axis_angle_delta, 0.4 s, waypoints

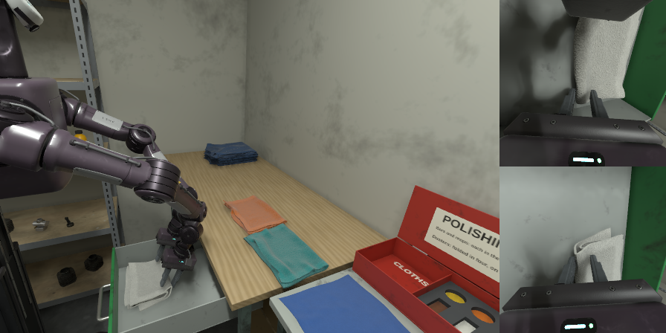R 361 -87 731, -45 1 -89, -89 3 45, 28. L 364 52 731, -45 1 -89, -89 2 45, 28. Base. Camera 280 -852 1441, 43 84 -34, 89 -45 3

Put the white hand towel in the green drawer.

right position: 1.4 -0.1 2.9; rotation: 0.01 -1.00 0.00 4.7; gripper: 2.9
left position: 1.4 0.0 2.9; rotation: 0.00 -1.00 0.00 4.8
base: 0.0 0.0 0.0
